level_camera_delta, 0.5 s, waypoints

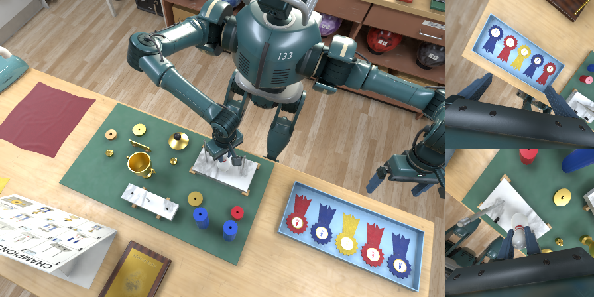R 9 830 384, -1 100 0, -81 -1 -59, 21. L 456 690 223, -2 98 -21, -100 -1 7, 110. Base. Camera 984, 1 90 45, 100 -1 0

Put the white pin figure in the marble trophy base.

R500501500500499500519 L500500500501500500500 B500500500
